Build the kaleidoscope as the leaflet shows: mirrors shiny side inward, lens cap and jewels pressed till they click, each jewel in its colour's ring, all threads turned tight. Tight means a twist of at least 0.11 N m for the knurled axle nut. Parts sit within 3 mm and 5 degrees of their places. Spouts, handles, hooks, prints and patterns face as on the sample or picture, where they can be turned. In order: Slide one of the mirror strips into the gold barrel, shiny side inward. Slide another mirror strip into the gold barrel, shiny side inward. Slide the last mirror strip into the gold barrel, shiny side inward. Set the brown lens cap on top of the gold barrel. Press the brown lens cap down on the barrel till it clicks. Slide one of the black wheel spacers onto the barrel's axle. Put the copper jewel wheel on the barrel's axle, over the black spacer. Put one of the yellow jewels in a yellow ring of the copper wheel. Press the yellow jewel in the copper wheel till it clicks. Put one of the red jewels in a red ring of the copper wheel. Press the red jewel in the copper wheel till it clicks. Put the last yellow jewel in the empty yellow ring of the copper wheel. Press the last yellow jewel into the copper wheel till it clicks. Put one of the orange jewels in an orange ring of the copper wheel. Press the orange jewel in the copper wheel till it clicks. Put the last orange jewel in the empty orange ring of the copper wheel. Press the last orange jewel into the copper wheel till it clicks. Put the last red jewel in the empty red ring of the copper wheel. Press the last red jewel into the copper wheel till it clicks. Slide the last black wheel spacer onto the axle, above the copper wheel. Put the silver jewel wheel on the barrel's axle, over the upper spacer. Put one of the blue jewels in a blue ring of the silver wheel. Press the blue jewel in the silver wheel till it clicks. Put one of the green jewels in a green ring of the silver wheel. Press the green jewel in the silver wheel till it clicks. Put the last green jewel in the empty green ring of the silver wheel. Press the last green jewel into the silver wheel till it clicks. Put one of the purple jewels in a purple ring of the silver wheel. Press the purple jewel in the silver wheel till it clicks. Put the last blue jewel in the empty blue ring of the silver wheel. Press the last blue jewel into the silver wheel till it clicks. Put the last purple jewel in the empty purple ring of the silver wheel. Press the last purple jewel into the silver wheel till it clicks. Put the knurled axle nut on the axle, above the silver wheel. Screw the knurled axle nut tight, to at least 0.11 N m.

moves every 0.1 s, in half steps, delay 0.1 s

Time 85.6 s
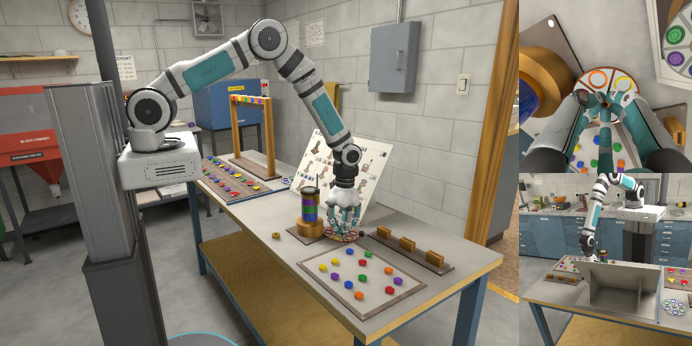C519 R562633480494600495569500428011t500486647i513496647m508511647r492511647l487496647e508486475

Rl506502496
R499500498
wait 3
R497500499
hold
hold
R499490498503500497500
R499480498504500492500
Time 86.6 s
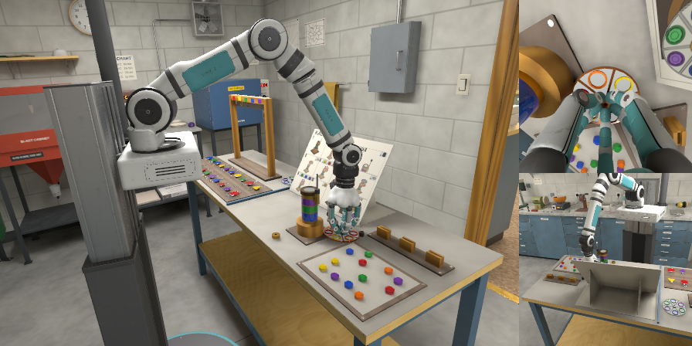C519 R562632480495600496569501428011t500486647i513496647m508511647r492511647l487496647e507486475

R501474497505500490500
R499476496506500492500
R499482496
R499492498m496493497
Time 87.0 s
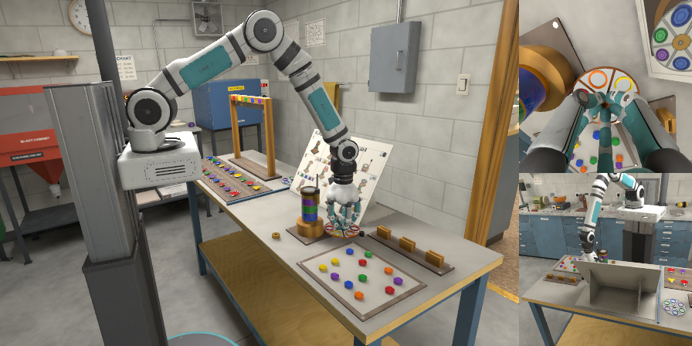C519 R562628480500600499569499428011t500486647i513496647m508511647r492511647l487496647e505482474

hold
hold
hold
hold
R498498501
